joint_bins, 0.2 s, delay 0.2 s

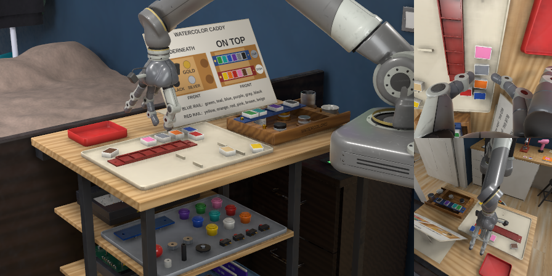R joints -13 47 -16 75 -6 71 -9, 723 38 63, 0 0 -100, 96 -27 0, 35, tips 0 -31 176, 30 125 157, 0 28 178, -30 125 157. Torso joints 703. Camera -444 1458 639, 55 -77 -33, -82 -58 -1

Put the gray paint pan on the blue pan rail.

128 130 128 129 129 125 129 42 128 128 127 128 126 130 128 127 127 128 124 132 128
